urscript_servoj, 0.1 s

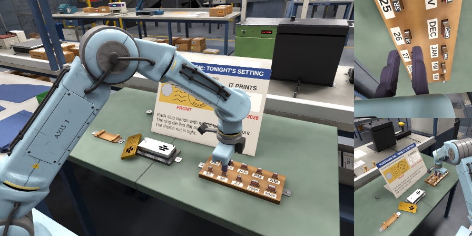R joints 28 39 -10 90 -8 60 34, 522 -316 63, 0 0 -100, 100 0 0, 19. Torso joints 507. Base. Camera -10 -473 542, 74 45 -51, 49 -87 -6
servoj([0.4911, 0.6829, -0.1679, 1.5784, -0.1433, 1.0409, 0.5854])
rq_move(187)
set_torso([0.507])
set_base([0.000, 0.000, 0.0000])

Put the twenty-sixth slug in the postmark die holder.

servoj([0.4878, 0.6901, -0.1661, 1.6001, -0.1300, 1.0062, 0.5961])
